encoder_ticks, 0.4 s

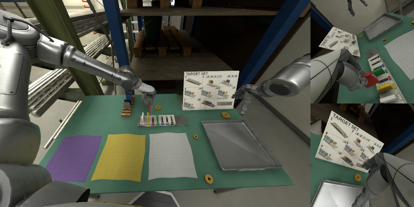R joints 68 86 -62 111 -111 66 -124, 594 -345 253, 0 0 -100, 99 -14 0, 104, tips 9 -10 133, 25 112 135, 7 113 135, -11 113 131. L joints 102 61 -116 117 100 -18 -5, 604 134 169, 0 0 -100, -36 93 0, 0, tips 17 -39 134, 18 -60 135, 7 -49 68, -11 -46 60. Torso joints 732. Base. Head 10 44. Camera 137 13 634, 71 13 -70, 18 -98 0
2826,3029,1348,3314,785,2796,633,104,9,-10,133,25,112,135,7,113,135,-11,113,131,3210,2747,734,3374,3189,1844,1995,0,17,-39,134,18,-60,135,7,-49,68,-11,-46,60,732,0,0,2048,2163,2549

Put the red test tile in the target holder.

2826,3029,1348,3314,785,2796,633,104,9,-10,133,25,112,135,7,113,135,-11,113,131,3152,2711,774,3370,3212,1831,1896,0,18,-54,128,20,-45,129,7,-48,68,-11,-46,60,732,0,0,2048,2162,2551
